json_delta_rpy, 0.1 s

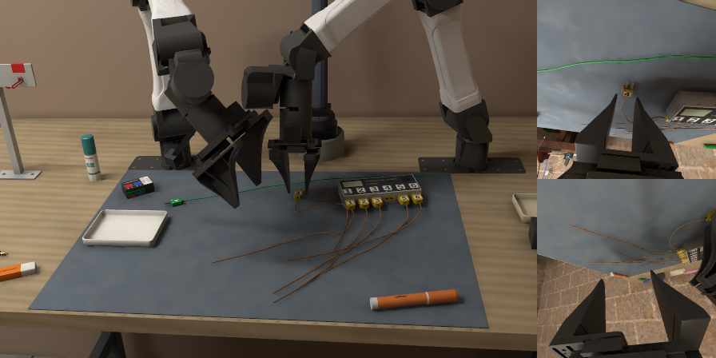R 360 -98 101, 20 65 -74, -95 30 0, 75. L 204 -29 22, 38 -1 -92, 2 100 0, 30. Camera 1244 88 585, -88 -14 -46, -13 99 -6

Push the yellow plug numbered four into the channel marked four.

{"left": {"position": {"x": 0.3, "y": -0.9, "z": -2.7}}}
